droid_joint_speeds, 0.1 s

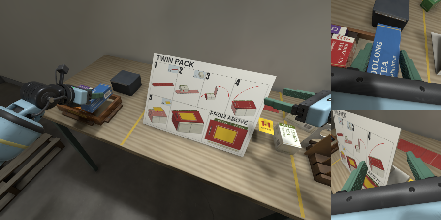R joints 22 56 12 128 -112 51 0, 504 -334 236, 82 44 -37, 48 -88 0, 79. L joints 59 43 -30 94 -128 53 3, 660 299 120, 75 -32 -58, -38 -92 1, 54. Torso joints 452. Base. Head 0 46. Camera 167 0 528, 70 0 -72, 0 -100 0

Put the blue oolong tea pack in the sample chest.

[0.01, 0.00, 0.00, 0.03, -0.03, 0.01, 0.03, 0.28, 0.00, -0.01, -0.03, -0.08, 0.09, -0.04, -0.15, 0.54, 0.000, 0.000, 0.000, 0.00, 0.00, 0.00]
